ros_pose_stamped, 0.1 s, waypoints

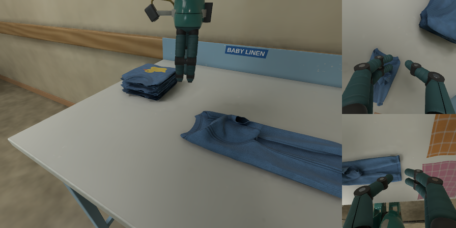R 488 -292 965, -7 0 -100, -25 -97 2, 25, tips 0 -21 145, 12 20 146, -12 21 146. L 543 76 924, 0 0 -100, 99 13 0, 25, tips 0 22 145, 12 -21 146, -12 -21 146. Base. Head 14 35. Camera 193 22 1055, 79 20 -58, 25 -97 0
right_pose: {position: {x: 0.4881, y: -0.2923, z: 0.9655}, orientation: {x: 0.992, y: -0.125, z: -0.035, w: 0.005}}
right_gripper: {position: 0.0248}
right_thumb: {thumb_x: 0.0000, thumb_y: -0.0214, thumb_z: 0.1449}
right_index: {index_x: 0.0115, index_y: 0.0202, index_z: 0.1464}
right_middle: {middle_x: -0.0115, middle_y: 0.0207, middle_z: 0.1462}
left_pose: {position: {x: 0.5431, y: 0.0761, z: 0.9240}, orientation: {x: 0.661, y: 0.750, z: 0.001, w: 0.002}}
left_gripper: {position: 0.0255}
left_thumb: {thumb_x: 0.0000, thumb_y: 0.0215, thumb_z: 0.1446}
left_index: {index_x: 0.0115, index_y: -0.0211, index_z: 0.1459}
left_middle: {middle_x: -0.0115, middle_y: -0.0210, middle_z: 0.1461}
base: {forward: 0.0000, left: 0.0000, turn_left: 0.000}
head: {pan: 0.251, tilt: 0.619}

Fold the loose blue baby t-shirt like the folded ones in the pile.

right_pose: {position: {x: 0.4883, y: -0.2921, z: 0.9615}, orientation: {x: 0.992, y: -0.124, z: -0.031, w: 0.003}}
right_gripper: {position: 0.0196}
right_thumb: {thumb_x: 0.0000, thumb_y: -0.0198, thumb_z: 0.1447}
right_index: {index_x: 0.0115, index_y: 0.0197, index_z: 0.1463}
right_middle: {middle_x: -0.0115, middle_y: 0.0192, middle_z: 0.1459}
left_pose: {position: {x: 0.5214, y: 0.0655, z: 0.9228}, orientation: {x: 0.635, y: 0.773, z: 0.001, w: 0.001}}
left_gripper: {position: 0.0203}
left_thumb: {thumb_x: 0.0000, thumb_y: 0.0198, thumb_z: 0.1441}
left_index: {index_x: 0.0115, index_y: -0.0209, index_z: 0.1458}
left_middle: {middle_x: -0.0115, middle_y: -0.0195, middle_z: 0.1458}
head: {pan: 0.241, tilt: 0.617}
